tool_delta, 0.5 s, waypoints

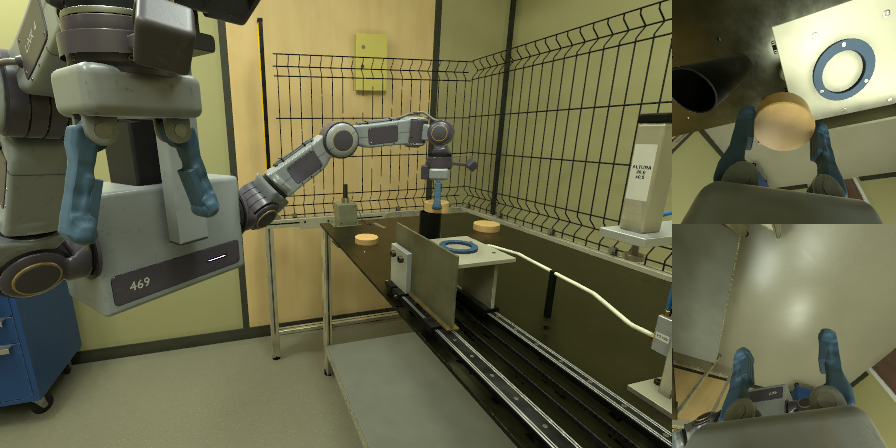R -131 52 246, 0 100 0, -58 0 -82, 72. L 267 182 939, 0 100 0, -27 0 -96, 60. Base. Camera 1294, 0 25 97, 100 1 0

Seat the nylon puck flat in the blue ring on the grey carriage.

R499500500 L499499500499500500491 B569442500
